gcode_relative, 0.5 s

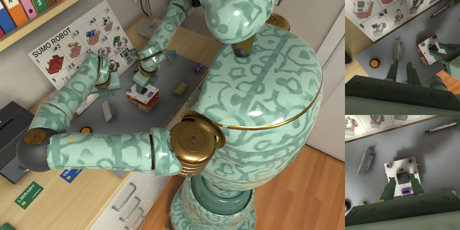R 444 -33 100, 30 0 -95, 1 -100 0, 38. L 482 113 176, 23 -24 -94, -70 -71 1, 23. Base. Camera -42 491 897, 31 -49 -82, -84 -55 1

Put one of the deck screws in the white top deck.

T1 G91 G1 X7.4 Y-32.7 Z21.0 A0.6 B-0.2 C18.4 S38.1
T2 G91 G1 X-5.5 Y-9.2 Z0.5 A0.8 B0.6 C3.5 S23.0
